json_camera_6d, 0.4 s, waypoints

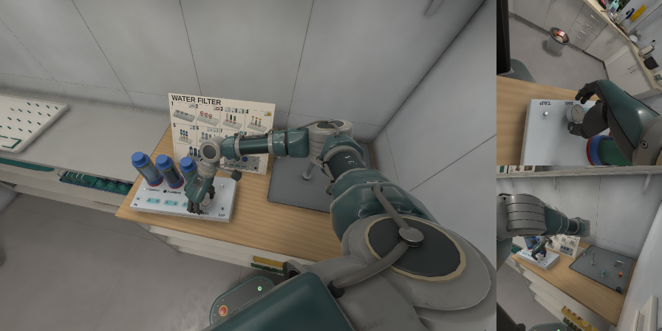R -155 135 698, -1 56 83, -62 65 -44, 49, tips 15 15 124, 24 79 125, 6 79 125, -10 40 66, -21 39 60. Base. Head -27 56. Camera 738, 0 -56 -83
{"arm": {"position": [-0.155, 0.135, 0.698], "rotation": [0.788, 0.513, -0.339, -0.615, 0.653, -0.441], "gripper": 0.049, "thumb": [0.015, 0.015, 0.124], "index": [0.024, 0.079, 0.125], "middle": [0.006, 0.079, 0.125], "ring": [-0.010, 0.040, 0.066], "little": [-0.021, 0.039, 0.060]}, "base": [0.000, 0.000, 0.000], "head": [-0.469, 0.973]}

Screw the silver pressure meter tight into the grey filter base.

{"arm": {"position": [-0.151, 0.132, 0.699], "rotation": [0.788, 0.513, -0.340, -0.615, 0.654, -0.440], "gripper": 0.025, "thumb": [0.015, 0.029, 0.124], "index": [0.024, 0.069, 0.125], "middle": [0.006, 0.069, 0.125], "ring": [-0.010, 0.040, 0.065], "little": [-0.021, 0.039, 0.059]}, "base": [0.000, 0.000, 0.000], "head": [-0.468, 0.972]}
